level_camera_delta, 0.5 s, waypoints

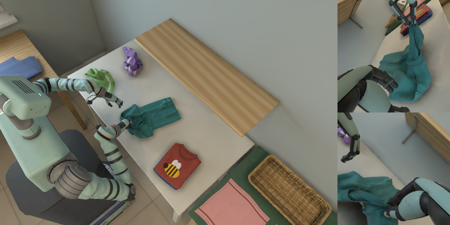R -222 1151 596, 14 96 25, 68 -28 68, 0, tips 13 33 106, 18 43 106, 3 40 106. L -315 1184 754, 9 100 -1, -99 9 12, 40, tips 13 -13 104, 17 -65 106, 3 -66 106. Base. Camera 1276, 0 86 51, 100 0 0

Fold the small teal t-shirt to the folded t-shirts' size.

R515477504497489508501t505540475i496474485m502485491 L499499502500515502500t500501500i500500500m499500500 B500500500
